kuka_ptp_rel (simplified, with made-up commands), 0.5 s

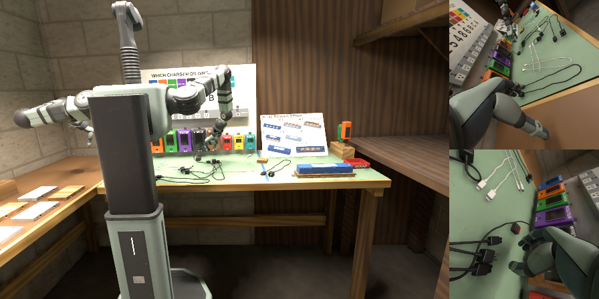R joints 123 28 -9 110 -32 4 -100, 477 -256 85, 28 -13 -95, 41 91 0, 33, tips 13 17 104, 20 62 106, 5 62 105, -8 34 55. L joints 140 103 52 112 79 -24 -137, 333 381 174, 0 -1 -100, -43 90 -1, 81, tips 13 10 103, 18 -89 104, 3 -90 105, -11 -90 102. Torso joints 829. Base. Camera -905 -416 447, 97 6 -25, 4 -100 -5

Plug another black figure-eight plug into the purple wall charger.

R: PTP_REL {A1 -2.08, A2 -0.42, A3 -2.98, A4 -7.65, A5 -6.79, A6 -18.30, A7 -12.44}
R: GRIP(32.7)
